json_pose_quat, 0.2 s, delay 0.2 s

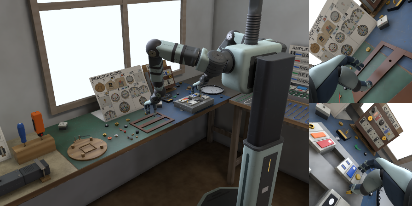R 579 -79 52, -1 1 -100, 97 23 0, 39, tips 12 12 104, 20 64 105, 5 64 105, -8 36 47. L 447 366 62, 0 0 -100, -97 -24 0, 42, tips 13 -12 104, 20 -67 105, 5 -67 105, -8 -34 56. Base. Camera -911 1069 800, 81 -43 -40, -48 -88 -2
{"right": {"position": [0.579, -0.079, 0.052], "rotation": [0.007, -0.621, -0.784, -0.004], "gripper": 0.039, "thumb": [0.012, 0.012, 0.104], "index": [0.020, 0.064, 0.105], "middle": [0.005, 0.064, 0.105], "ring": [-0.008, 0.036, 0.047]}, "left": {"position": [0.447, 0.366, 0.062], "rotation": [0.002, 0.787, -0.616, -0.001], "gripper": 0.042, "thumb": [0.013, -0.012, 0.104], "index": [0.020, -0.067, 0.105], "middle": [0.005, -0.067, 0.105], "ring": [-0.008, -0.034, 0.056]}, "base": [0.000, 0.000, 0.000]}

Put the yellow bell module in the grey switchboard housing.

{"right": {"position": [0.578, -0.080, 0.049], "rotation": [0.008, -0.621, -0.784, -0.001], "gripper": 0.041, "thumb": [0.012, 0.011, 0.104], "index": [0.020, 0.065, 0.105], "middle": [0.005, 0.065, 0.105]}, "left": {"position": [0.445, 0.363, 0.059], "rotation": [0.002, 0.787, -0.616, -0.002], "middle": [0.005, -0.068, 0.105]}}
